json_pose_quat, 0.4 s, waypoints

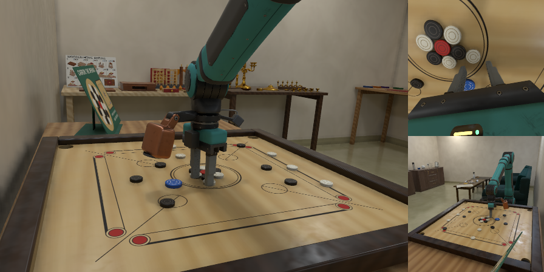R 757 -25 24, 0 0 -100, -96 -29 0, 45. Base. Camera 107 215 289, 91 -34 -23, -33 -94 5
{"arm": {"position": [0.757, -0.025, 0.024], "rotation": [0.000, 0.804, -0.595, -0.001], "gripper": 0.045}, "base": [0.000, 0.000, 0.000]}

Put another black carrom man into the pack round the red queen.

{"arm": {"position": [0.695, 0.061, 0.036], "rotation": [0.000, 0.804, -0.594, -0.001]}}
